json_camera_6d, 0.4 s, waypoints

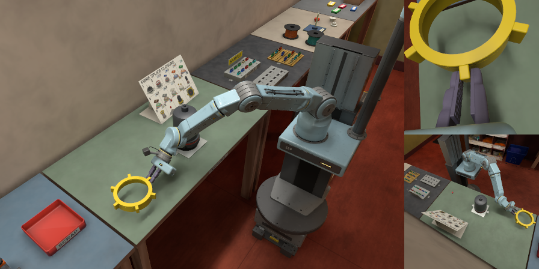R -210 174 1261, -53 84 -8, -76 -43 49, 11. Camera 1040, 0 -75 -66
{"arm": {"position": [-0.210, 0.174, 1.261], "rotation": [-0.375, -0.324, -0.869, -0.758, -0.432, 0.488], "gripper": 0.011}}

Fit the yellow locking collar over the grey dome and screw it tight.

{"arm": {"position": [-0.120, 0.036, 1.253], "rotation": [-0.368, -0.323, -0.872, -0.770, -0.420, 0.480], "gripper": 0.000}}
